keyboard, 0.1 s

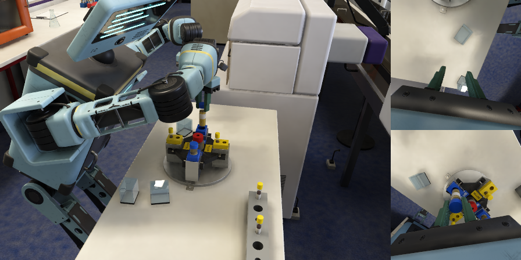R 33 528 1037, 0 100 0, 73 0 -68, 27. L -13 531 1262, 0 100 -1, -98 0 19, 48. Base. Camera 727, 1 52 86, 100 -1 0

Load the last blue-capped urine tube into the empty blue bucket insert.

R> a1 f4 w1 x6
